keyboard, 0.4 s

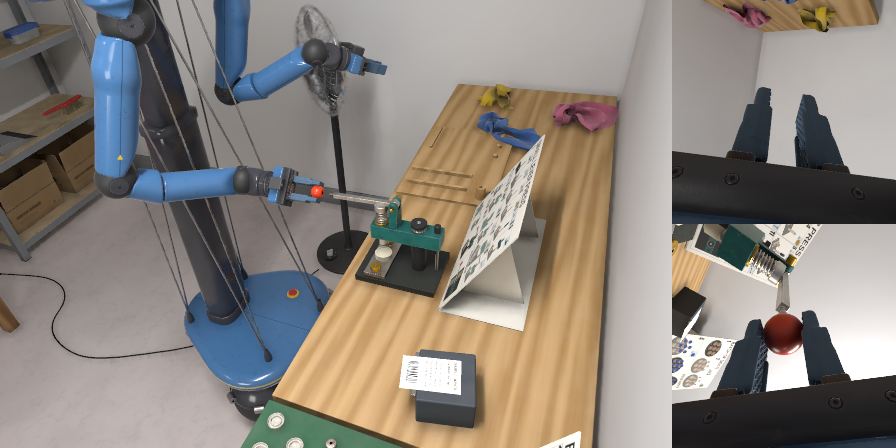R -123 739 1085, 91 -3 -41, 28 -71 65, 32. L 73 609 1531, 81 43 39, -43 0 90, 24. Base. Camera 1717, -6 61 79, 100 10 0

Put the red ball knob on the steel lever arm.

R> d5 s2 k30 e1 j14 x32
